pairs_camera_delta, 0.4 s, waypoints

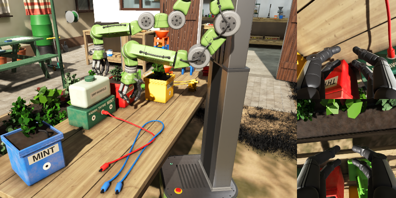R -302 -168 1490, 3 93 37, 50 -34 80, 26, tips 18 -21 147, 18 21 146, -18 21 147, -18 -22 147. L -94 -4 1188, -6 88 47, -80 24 -55, 27, tips 18 21 147, 18 -21 147, -18 -21 146, -18 21 146. Base. Camera 542, -1 -92 -38

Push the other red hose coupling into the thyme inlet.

R: position x=+0 y=+0 z=+0 grip=+1 thumb thumb_x=+0 thumb_y=+0 thumb_z=+0 index index_x=+0 index_y=+0 index_z=+0 middle middle_x=+0 middle_y=+0 middle_z=+0 ring ring_x=+0 ring_y=-1 ring_z=+0 | L: position x=-34 y=+17 z=-81 rotation rx=-1.6 ry=-23.0 rz=-11.1 grip=-1 index index_x=+0 index_y=+0 index_z=+0 middle middle_x=+0 middle_y=+0 middle_z=+0 ring ring_x=+0 ring_y=+0 ring_z=+0 | base forward=+0 left=+0 turn_left=+0.0
